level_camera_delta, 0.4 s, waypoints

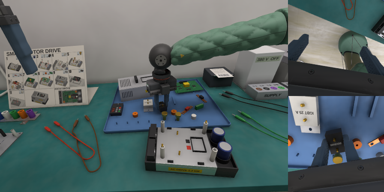R 50 359 495, 0 100 0, 96 0 28, 30. L -255 68 216, 0 100 0, 99 0 16, 110. Camera 1251, -4 53 85, 100 7 0

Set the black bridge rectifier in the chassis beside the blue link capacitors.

R522436442500513500470 L500500499
